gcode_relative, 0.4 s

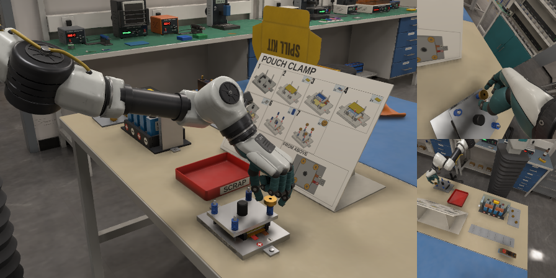R 276 -805 79, 0 0 -100, 12 -99 0, 18, tips 15 24 124, 15 70 126, 7 43 75, -10 40 66, -21 39 60. Base. Camera -400 -1070 514, 79 47 -40, 51 -86 -1

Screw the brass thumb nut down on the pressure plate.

G91 G1 X0.2 Y-0.3 Z-2.4 A0.0 B0.0 C0.0 S17.5
